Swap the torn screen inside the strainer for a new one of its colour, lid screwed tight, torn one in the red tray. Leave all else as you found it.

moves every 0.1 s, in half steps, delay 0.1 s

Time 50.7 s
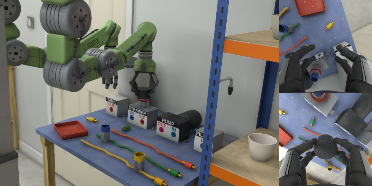C518 R509613607501600501599500484043t519471646i518530646m482529646r482472646e468568543 L471618650499600500470500595056t518536647i518464647m482464647r482536647e414581606

R526502387498540501500i501470490m501471490r501528490 L602498488
R525500386497542500500i501470490m501471489r501528490 L601496499
R526502385496542501500i501470490m501471489r501528490 L597496507
R525504386496540501500i501470490m501471490r501528490 L583496512
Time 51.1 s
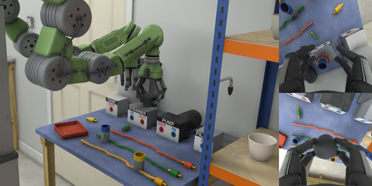C518 R516613583501600502589500455043t519471646i518530646m482529646r482472646e464570528 L493618647498600499470500595056t518536647i518464647m482464647r482536647e430575609

R525504386497540500500i501470490m501471490r501528490 L564496514
R525506386498540501500i502470490m502471489r502528490 L541498512
R523510387498540501500i502470490m502471489r502528490 L522496508
R523508387497542500500i502470490m502471489r502528490 L508498504
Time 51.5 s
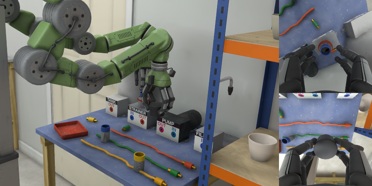C518 R522614559500600502572501431043t519471646i518530646m482529646r482472646e460574518 L509618650498600499470500595056t518536647i518464647m482464647r482536647e442561613

R523504387497542500500i502470490m502471490r502528490e497520481
R523502387497540500500i502470490m502471490r502528490
R526502387497540500500i502470490m502471489r502528490
R526500387497540500500i502470490m502471489r502528490
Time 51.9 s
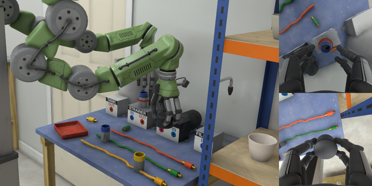C518 R528615536500600501549501413043t519471646i518530646m482529646r482472646e458578513 L510618650499600500470500595056t518536647i518464647m482464647r482536647e443561613

R525500386498540501500i502470490m502471489r502528490
R523496387498542501500i502470490m502471489r502528489
R523492393497542500500i502470490m502471489r502528489
R518492407497540500500i502470490m502471489r502528490
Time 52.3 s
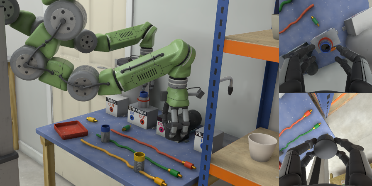C518 R534615512500600502520502402043t519471646i518530646m482529646r482472646e461577510 L510618650500600500470500595056t518536647i518464647m482464647r482536647e443561614

R514496423497538500500i502470490m502471489r502528490
R509498445497532500500i502470490m502471489r502528490
R504498468497524500500i502470490m502471489r502528490
R501498486499514498500i502470490m502471489r502528490
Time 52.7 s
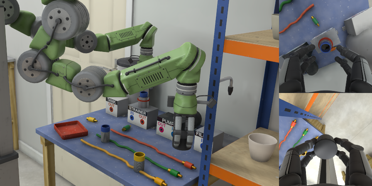C518 R538614496500600501493501400043t519471646i518530646m482529646r482472646e466576507 L510618650500600500470500595056t518536647i518464647m482464647r482536647e443561614

Ri502470490m502471489r502528490
R496498498i502470490m502471489r502528490
Ri502470490m502471489r502528490
Ri502470490m502471489r502528490
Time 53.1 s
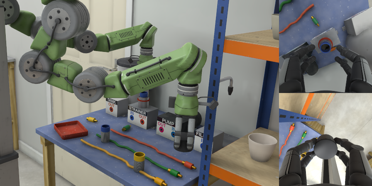C518 R539614494500600500487500401043t519471646i518530646m482529646r482472646e467577506 L510618651500600500470500595056t518536647i518464647m482464647r482536647e443561614

Ri502470490m502471489r502528490
R497500503i502470490m502471489r502528490
R497500505i502470490m502471489r502528490 L493496498
Ri502470490m502471489r502528490 L492496499
Ri502470490m502471489r502528490
Ri502470490m502471489r502528490
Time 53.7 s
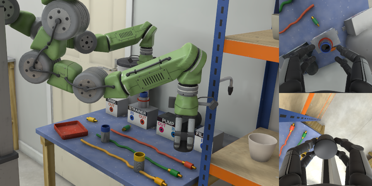C518 R539614494500600500487500401043t519471646i518530646m482529646r482472646e467577506 L510618650500600500470500595056t518536647i518464647m482464647r482536647e442562613

Ri502470490m502471489r502528490
Ri502470490m502471489r502528490 L496500498t500496500i500504500m500504500r500496500
Ri502470490m502471489r502528490 L496510498t500495500i500505500m500505500r500495500
Ri502470490m502471489r502528490 L494522499500500497500t500495500i500505500m500505500r500495500
Ri503470490m503471489r503528490 L493530498t500495500i500505500m500505500r500495500
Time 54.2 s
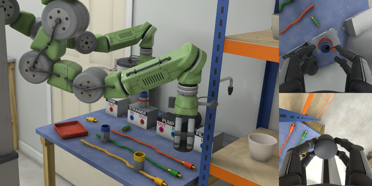C518 R539614494500600500487500401043t519471646i518530646m482529646r482472646e467577506 L510619650500600500470500595050t518533647i518467647m482467647r482533647e442562613

Ri503470490m503471489r503528490 L493532498t500495500i500505500m500505500r500495500
Ri503470490m503471489r503528490 L494528499t500494500i500505500m500505500r500495500
Ri503470490m503471489r503528490 L497520500t500494500i500505500m500505500r500495500
Ri503470490m503471489r503528490 L497512500t500494500i500505500m500505500r500495500
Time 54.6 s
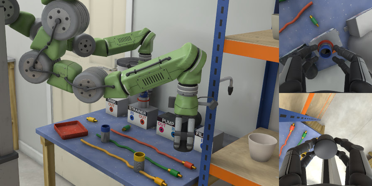C518 R539614494500600500487500401043t519471646i518530646m482529646r482472646e467577506 L509625650501600500470500595038t518527647i518473647m482473647r482527647e441565613

Ri503470490m503471489r503528490 L496506498t500494500i500505500m500505500r500495500
Ri503470490m503471489r503528490 Lt500494500i500505500m500505500r500495500
Ri503470490m503471489r503528490 Lt500495500i500505500m500505500r500495500
Ri503470490m503471489r503528490 Lt500494500i500505500m500505500r500495500
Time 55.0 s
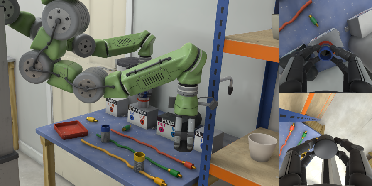C518 R539614494500600500487500401043t519471646i518530646m482529646r482472646e467577506 L509628650501600500470500595026t518520647i518478647m482478647r482522647e441565613

Ri503470490m503471489r503528490 Lt500499500i500505500m500501500r500494500
Ri503470490m503471489r503528490 Lt500498499i500501499m500502499r500498499
Ri503470490m503471489r503528490 Lt500495498i500506498m500508498r500494498
Ri503470490m503471489r503528490 L496492498t500491497i500511496m500513496r500489496
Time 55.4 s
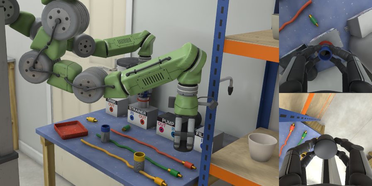C518 R539614494500600500487500401043t519471646i518530646m482529646r482472646e467577506 L509627650501600500470500595019t518517647i518482647m482479647r482519647e441565613

Ri503470490m503471489r503528490 L496480498t500490496i500514495m500516494r500486495
Ri503470490m503471489r503528490 L494464499
Ri503470490m503471489r503528490 L496440501
Ri503470490m503471489r503528490 L486426496m500514495
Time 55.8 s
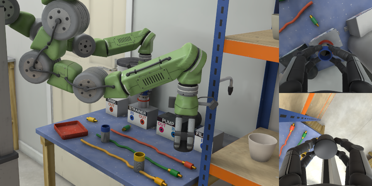C518 R539614494500600500487500401043t519471646i518530646m482529646r482472646e467577506 L509624650501600500470500595015t519514646i518484646m482482646r482518647e441565613

Ri503470490m503471489r503528490 L460434484r500486495
Ri503471490m503471489r503528490 L430456472
Ri503471490m503471489r503528490 L410480463
Ri503470490m503471489r503528490 L400502458500500503500
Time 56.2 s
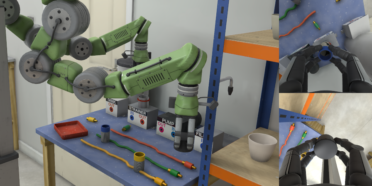C518 R539615494500600500487500401043t519471646i518530646m482529646r482472646e467577506 L502611647501600501470500595015t519514646i518484646m482482646r482518647e436570611

Ri503470490m503471489r503528490 L397516458
Ri503470490m503471489r503528490 L399520459
Ri503471490m503471489r503528490 L399526459
Ri503471490m503471489r503528490 L400530458
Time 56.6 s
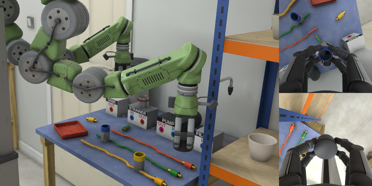C518 R539614494500600500487500401043t519471646i518530646m482529646r482472646e467577506 L482613638502600501470499595015t519514646i518484646m482482646r482518647e419579602

Rt499520494i503470490m503471489r503528490 L401534460
Ri503470490m503471489r503528490 L401534460
Ri503471490m503471489r503528490 L403534461
Ri504471490m503471489r503528490 L403536461
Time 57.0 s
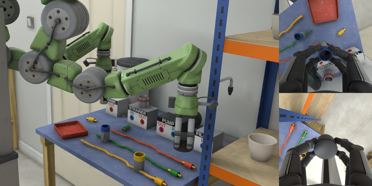C518 R539614494500600500487500401043t519471646i518530646m482529646r482472646e467577506 L461619629501600501470499595015t519514646i518484646m482482646r482518647e399585591

Ri504471490m503471489r504528490 L403540461
Ri504471490m504471489r504528490 L406544462
Ri504471490m504471489r504528490 L414554465
R497498500i504471490m504471489r504528490 L427560472
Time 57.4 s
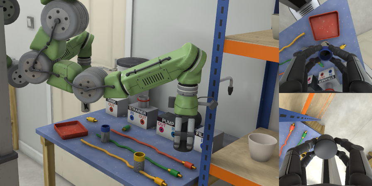C518 R539614494500600500487500401043t519471646i518530646m482529646r482472646e467577506 L441627620501600501470500595015t519514646i518484646m482482646r482518647e381593581

Ri504471490m504471489r504528490 L446560479
Ri504471490m504471489r504528490 L464552485
Ri504471490m504471489r504528490 L480536491
Ri504471490m504471489r504528490 L488520495
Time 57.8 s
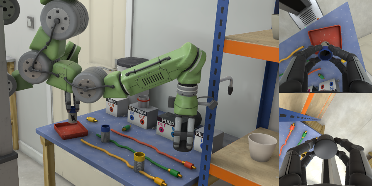C518 R539614494500600500487500401043t519471646i518530646m482529646r482472646e467577506 L430639615501600501470500595015t519514646i518484646m482482646r482517647e370600573

Ri504471490m504471489r504528490 L493508498
Ri504471490m504471489r504528490
Ri504471490m504471489r504528490
Ri504471490m504471489r504528490 L499500498
Ri504471490m504471489r504528490
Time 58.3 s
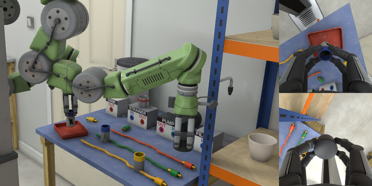C518 R539614494500600500487500401043t519471646i518530646m482529646r482472646e467577506 L428642615500600500470500595015t519514646i518484646m482482646r482517647e368602572

Ri504471490m504471489r504528490
Ri504471490m504471489r504528490
Ri504471490m504471489r504528490
Ri504471490m504471489r504528490 L498500501
Ri504471490m504471489r504528490
Ri504471490m504471489r504528490
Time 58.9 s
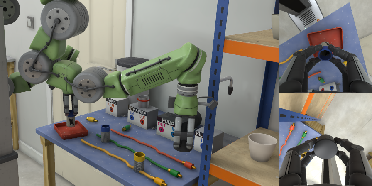C518 R539614494500600500487500401043t519471646i518530646m482529646r482472646e467577506 L428642615500600500470500595015t519514646i518484646m482482646r482517647e368602572

Ri504471490m504471489r504528490 Le491446495
Ri504471490m504471489r504528490 Lt499492497i501512496m501514495r501486494e491446495
Ri504471490m504471489r504528490
Ri504471490m504471489r504528490
Ri504471490m504471489r504528490
Ri504471490m504471489r504528490 L497506500i501512495m501514495r501487495
